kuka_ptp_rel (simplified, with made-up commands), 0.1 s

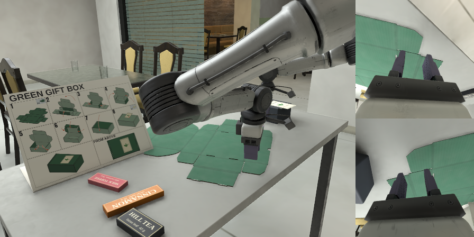R joints 65 20 -88 65 77 -74 5, 593 -113 75, -7 8 -99, -65 75 11, 42. L joints 48 46 -86 122 49 -78 118, 358 159 75, 7 -8 -99, -65 75 -11, 42. Torso joints 413. Base. Camera -226 707 458, 84 -43 -33, -46 -89 -3

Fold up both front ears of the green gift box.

R: PTP_REL {A1 -1.24, A2 -0.71, A3 0.33, A4 -2.27, A5 0.36, A6 0.93, A7 -1.79}
L: PTP_REL {A1 -1.44, A2 -0.26, A3 -0.36, A4 -1.30, A5 -1.93, A6 1.79, A7 -0.26}
